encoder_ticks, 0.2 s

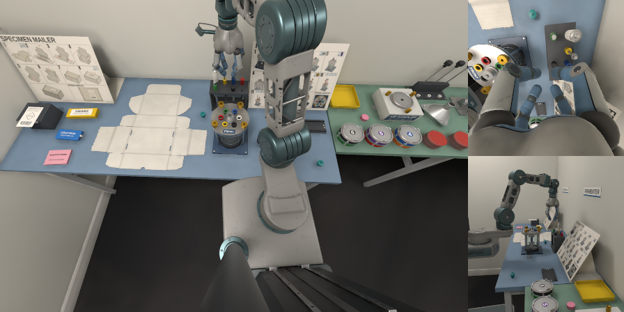R joints -1 -19 16 88 -1 76 77, 591 141 265, -1 0 -100, 56 -83 -1, 32, tips 0 -26 158, 26 0 158, 0 26 158, -26 0 157. Torso joints 589. Base. Camera -1 159 757, 40 -2 -92, -6 -100 0
2033,1832,2231,3051,2038,2918,2924,32,0,-26,158,26,0,158,0,26,158,-26,0,157,589,0,0,2048

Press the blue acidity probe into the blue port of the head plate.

2044,1861,2340,2918,2052,2937,2820,32,0,-26,158,26,0,158,0,25,158,-26,0,157,588,0,0,2048
